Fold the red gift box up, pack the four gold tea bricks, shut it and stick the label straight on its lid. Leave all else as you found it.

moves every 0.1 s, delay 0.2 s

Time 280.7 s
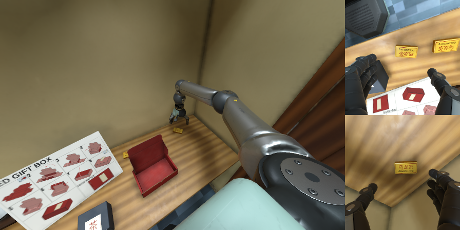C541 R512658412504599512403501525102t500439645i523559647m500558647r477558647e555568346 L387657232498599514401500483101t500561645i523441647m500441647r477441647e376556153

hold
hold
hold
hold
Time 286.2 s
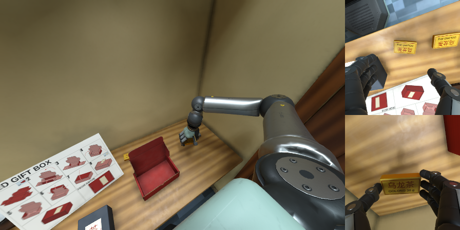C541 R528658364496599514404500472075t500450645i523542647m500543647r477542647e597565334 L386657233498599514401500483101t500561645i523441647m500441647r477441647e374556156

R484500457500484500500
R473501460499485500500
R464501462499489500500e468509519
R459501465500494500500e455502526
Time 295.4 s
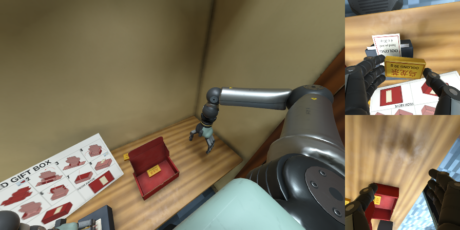C541 R540646354492599489581500441102t500440645i523559647m500559647r477558647e606552328 L416660262494599513408500461075t500550645i523458646m500458647r477458647e364562220

L538498536500493500500e532487570
L538497535500493500500e537485563
L539497535500493499500e538485555
L539498533500495499500e538493546
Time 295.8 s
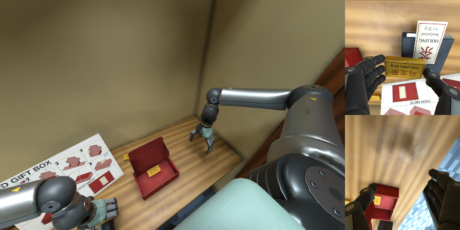C541 R540647354492599489581500441102t500440645i523559647m500559647r477558647e606552328 L430660276493599512412499452075t500550645i523458646m500458647r477458647e373558244

Re498498502 L540499531500497500500e543495541
L542499530501498500500e545493539
L543500530e545495534
L541502528
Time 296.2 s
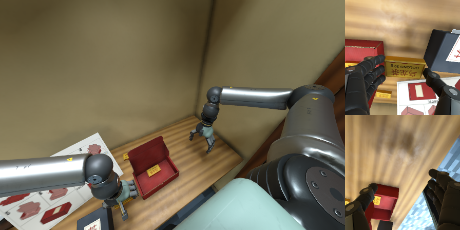C541 R540646354492599489581500441102t500440645i523559647m500559647r477558647e606551327 L450658293492599511416499445075t500550645i523458646m500458647r477458647e396552270

L541501530500499499500
R499499498 L540502531
L537502531
L534504530e540505514
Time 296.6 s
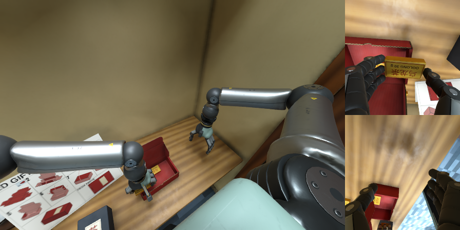C541 R540647353492599489581500441102t500440645i523559647m500559647r477558647e606552327 L468660307492599511417500444075t500550645i523458646m500458647r477458647e413555280

L528510524
L520517518e527518506
L511527509e518526502
L503534502
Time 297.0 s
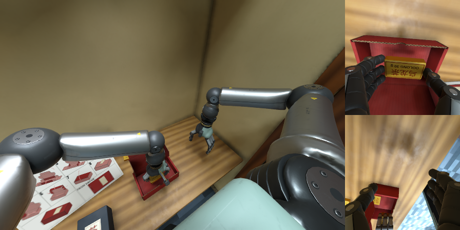C541 R539646353492599489581500441102t500440645i523559647m500559647r477558647e606552327 L480662318492599511417499444075t500550645i523458646m500458647r477458647e425557284

L500536499
L500534499e506528496
L500526499e504527495
L500518498e503519496
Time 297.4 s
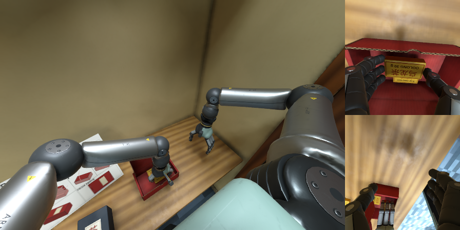C541 R539647353492599489581500441102t500440645i523559647m500559647r477558647e606552327 L483678321492599511417500444075t500550645i523458646m500458647r477458647e432571284

L499508499
hold
hold
hold
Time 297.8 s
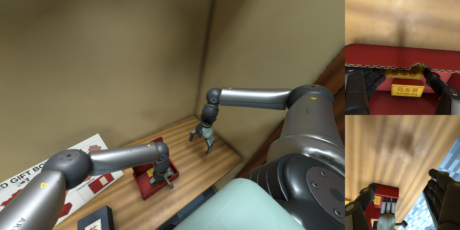C541 R539647353492599489581500441102t500440645i523559647m500559647r477558647e606552327 L483685321492599512417500444075t500551645i523458646m500458646r477458647e432576283

Lt500493500i500503500m500504500r500504500
L499499499t500499500i500500501m500500501r500500501
Lt500501500i500499500m500499500r500499500
Lr500499500
Lt500501500i500499499m500499499
L500497498t500501500i500499500m500499500r500499500
L500487498t500505500i500495500m500495500r500495500
L499475499t500508500i500490500m500490500r500490500
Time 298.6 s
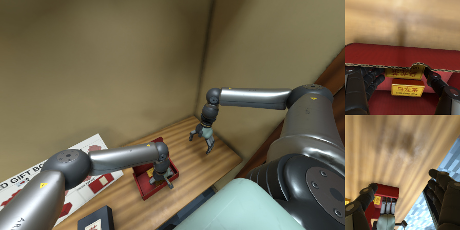C541 R539647353492599489581500441102t500440645i523559647m500559647r477558647e606552327 L483685321492599512417500444079t500553645i523456646m500456646r477456647e432576283

L499460499t500509500i500487500m500487500r500487500
L499450498t500507500i500489500m500489500r500489500
L497446494t500503500i500493500e492462504
L494447489500501500500e491452503
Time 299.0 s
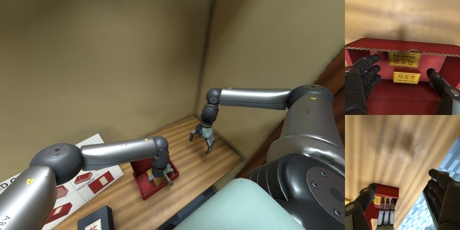C541 R539647353492599489581500441102t500440645i523559647m500559647r477558647e606552327 L483672321492599512417500444097t500560645i523446647m500445647r477445647e429571284

L490449483500502500500t500499500e487444498
L486451479500502500500e489442494
L484451480500502501500e489441489
L484449485499502500500e488446485
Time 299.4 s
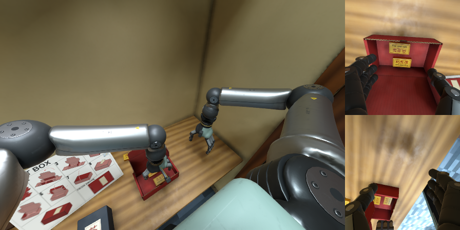C541 R539647353491599488581500441102t500440645i523559647m500559647r477558647e606552327 L480650316493599512416501446101t500560645i523441647m500441647r477441647e423550284

L485449492499502500500e487455483
L484449499499502500500e491454480
L480455508499503500500e491460479
L475462516500503500500
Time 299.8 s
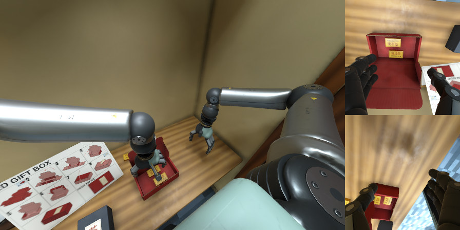C541 R539647353492599489581500441102t500440645i523559647m500559647r477558647e606552328 L472625311493599512414500449101t500560645i523441647m500441647r477441647e417521275

L470472524500502500500
L465483530500502500500
L463492535500502500500
L463498537500502500500e497503500
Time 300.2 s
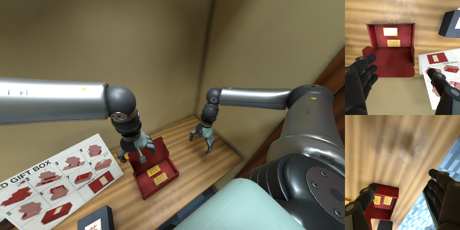C541 R539647354492599489581500441102t500440645i523559647m500559647r477558647e606552328 L462613320493599512412500452101t500560645i523441647m500441647r477441647e412514270

L464504537500502500500e501506504
L464507537500502500500e501514508
L466513536501502500500
L469520533501502500500
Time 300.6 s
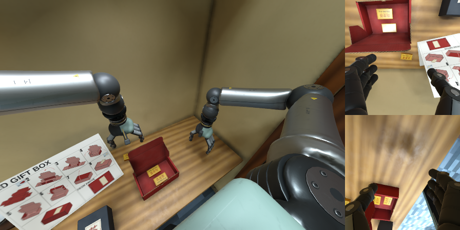C541 R540647353492599489581500441102t500440645i523559647m500559647r477558647e606552327 L445613337494599512411500455101t500560645i523441647m500441647r477441647e410515269

L474531527501503500500
L480540521501503500500
L488547514501502500500
L492550509501502500500
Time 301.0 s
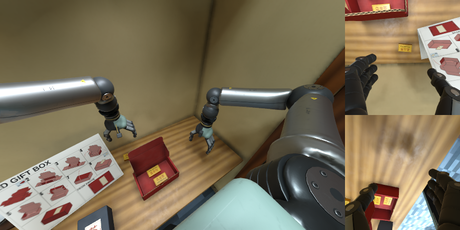C541 R540647353492599489581500441102t500440645i523559647m500559647r477558647e606552327 L433624350494599512409500459101t500560645i523441647m500441647r477441647e411525274

L493552507500502500500
L492550507501502500500
L495540506501502500500
L496529504
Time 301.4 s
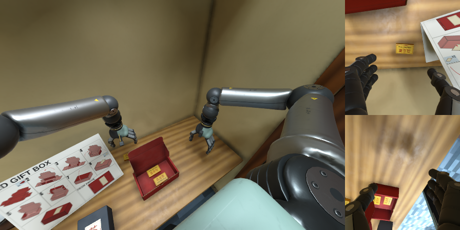C541 R540647353492599489581500441102t500440645i523559647m500559647r477558647e606552327 L429646355495599512408500461101t500560645i523441647m500441647r477441647e414540279

L498514501
hold
hold
hold
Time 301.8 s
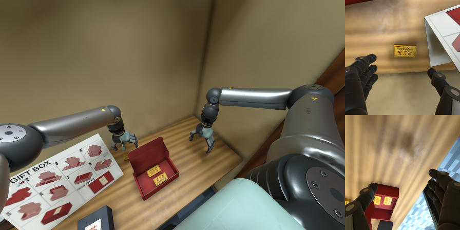C541 R540647353492599489581500441102t500440645i523559647m500559647r477558647e606552327 L427657357495599513407500463101t500560645i523441647m500441647r477441647e417551281

hold
hold
L499499498
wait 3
L497508499e503515500
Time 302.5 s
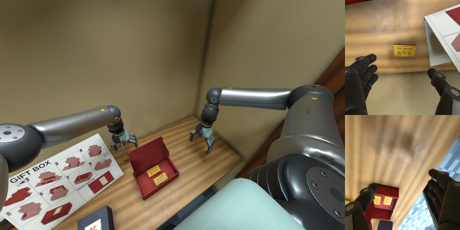C541 R540647353492599489581500441102t500440645i523559647m500559647r477558647e606552327 L427657357495599513407500463101t500560645i523441647m500441647r477441647e416550281

L495519500500498500500e506526503
L494533500500497500500e511536502
L496542501e518542501
L498546499500499500500
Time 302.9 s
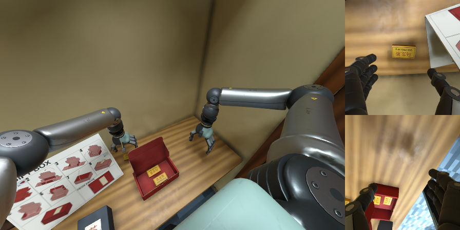C541 R540647353492599489581500441102t500440645i523559647m500559647r477558647e606552327 L426662358495599512408500461101t500560645i523441647m500441647r477441647e417556282

L499542498
L500532497
L500521498
L499510498
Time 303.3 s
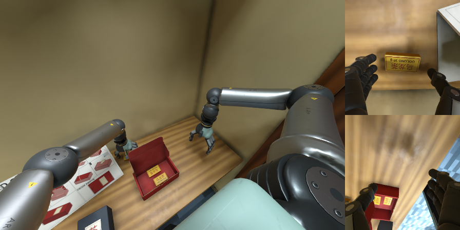C541 R540647353492599489581500441102t500440645i523559647m500559647r477558647e606552327 L425681358495599512408500460101t500560645i523441647m500441647r477441647e425573282

hold
hold
hold
hold
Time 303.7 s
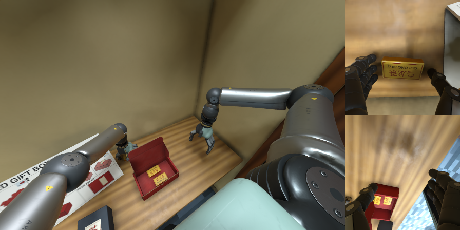C541 R540647353492599489581500441102t500440645i523559647m500559647r477558647e606552327 L425686358495599512408500460101t500560645i523441647m500441647r477441647e430579282

hold
L500498496
hold
L500498496
hold
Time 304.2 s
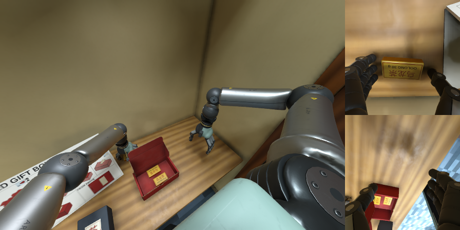C541 R540647353492599489581500441102t500440645i523559647m500559647r477558647e606552327 L424685358494599512408500460101t500560645i523441647m500441647r477441647e430578282

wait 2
Lt500496500i500503500m500503500r500502500
Lt500493500i500507500m500507500r500505500
Lt500490500i500510500m500510500r500509500
Lt500490500i500511500m500511500r500511500
Li500512500m500511500r500511500
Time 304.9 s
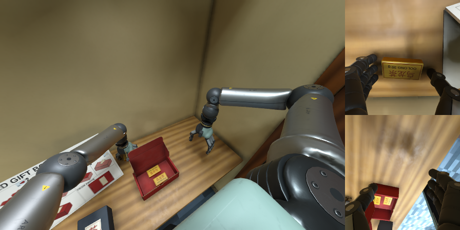C541 R540647353492599489581500441102t500440645i523559647m500559647r477558647e606552327 L425685358494599512408500460093t500556645i523445647m500445647r477444647e429578282

Lt500494500i500512500m500511500r500511500
Lt500498500i500512500m500512500r500511500
Lt500504500i500501500m500500499r500499500
Lt500496501i500501500m500500499r500499500
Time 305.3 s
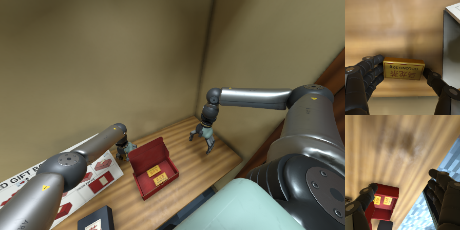C541 R540647353492599489581500441102t500440645i523559647m500559647r477558647e606552327 L425685358494599512408500460077t500550645i523456647m500456647r477455647e429578282

Lt500489501i500501500m500501500r500500499
Lt500485500i500504500m500506500r500505499
hold
Lt500486499i500509499m500510499r500509499
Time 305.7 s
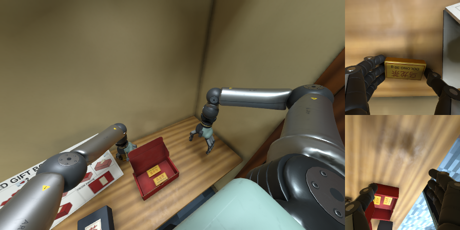C541 R540647353492599489581500441102t500440645i523559647m500559647r477558647e606552327 L425685358494599512408500460077t500552645i523457647m500457646r477456647e429578282

Lt500486499m500511499
hold
Lm500510500
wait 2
L500488497
L500475497
L499461498
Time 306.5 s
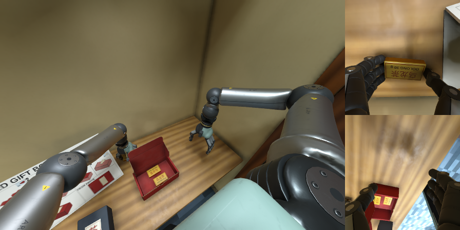C541 R540647353492599489581500441102t500440645i523559647m500559647r477558647e606552327 L425685358494599512408500460075t500550645i523458647m500458647r477457646e427576282

L500452497
L502446496
L504446494500499500500
L505447492e487464496
